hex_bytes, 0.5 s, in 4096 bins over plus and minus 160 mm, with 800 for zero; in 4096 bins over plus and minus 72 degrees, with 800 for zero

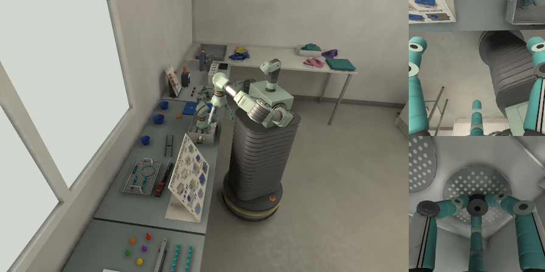R 0 1119 1406, 0 100 0, -9 0 -100, 25, tips 0 -20 146, 20 10 146, -17 8 146. L 96 800 1188, 0 100 0, -35 0 94, 142, tips 0 82 147, 71 -41 147, -71 -41 147. Base. Camera 1143, 1 63 78, 100 -2 0

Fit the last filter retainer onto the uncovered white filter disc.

8237F07BF8027FE6D4BC67F37278308F587784872D891834800800800800800800000800800800800800800800800800800800800
